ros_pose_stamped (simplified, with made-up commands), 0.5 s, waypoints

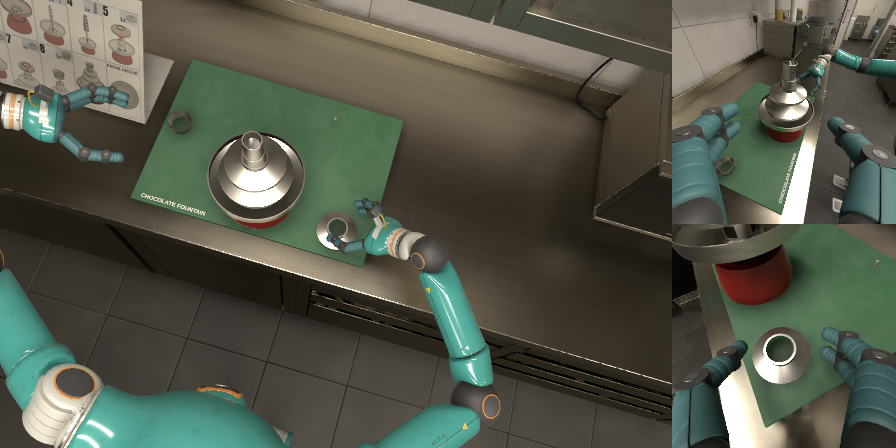R 591 -114 932, 27 72 -64, 92 -39 -5, 82, tips 0 -50 146, 12 49 147, -12 49 147. L 542 331 1171, 33 -88 -35, -94 -35 0, 99, tips 0 58 146, 12 -57 147, -12 -57 147. Base. Camera 171 -125 2090, 33 3 -94, 30 -95 8
right_pose: {position: {x: 0.5908, y: -0.1138, z: 0.9318}, orientation: {x: -0.762, y: -0.490, z: -0.340, w: 0.254}}
right_gripper: {position: 0.0818}
right_thumb: {thumb_x: 0.0000, thumb_y: -0.0501, thumb_z: 0.1460}
right_index: {index_x: 0.0115, index_y: 0.0489, index_z: 0.1470}
right_middle: {middle_x: -0.0115, middle_y: 0.0488, middle_z: 0.1468}
left_pose: {position: {x: 0.5420, y: 0.3307, z: 1.1706}, orientation: {x: 0.677, y: -0.468, z: 0.467, w: 0.325}}
left_gripper: {position: 0.0986}
left_thumb: {thumb_x: 0.0000, thumb_y: 0.0583, thumb_z: 0.1457}
left_index: {index_x: 0.0115, index_y: -0.0574, index_z: 0.1467}
left_middle: {middle_x: -0.0115, middle_y: -0.0575, middle_z: 0.1468}
base: {forward: 0.0000, left: 0.0000, turn_left: 0.000}

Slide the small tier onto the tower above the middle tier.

right_pose: {position: {x: 0.5957, y: -0.1079, z: 0.8881}, orientation: {x: -0.764, y: -0.487, z: -0.340, w: 0.252}}
right_gripper: {position: 0.0825}
right_thumb: {thumb_x: 0.0000, thumb_y: -0.0505, thumb_z: 0.1460}
right_index: {index_x: 0.0115, index_y: 0.0493, index_z: 0.1469}
right_middle: {middle_x: -0.0115, middle_y: 0.0494, middle_z: 0.1470}
left_pose: {position: {x: 0.5418, y: 0.3312, z: 1.1712}, orientation: {x: 0.676, y: -0.466, z: 0.469, w: 0.326}}
left_gripper: {position: 0.0988}
left_thumb: {thumb_x: 0.0000, thumb_y: 0.0585, thumb_z: 0.1456}
left_index: {index_x: 0.0115, index_y: -0.0578, index_z: 0.1467}
left_middle: {middle_x: -0.0115, middle_y: -0.0573, middle_z: 0.1469}
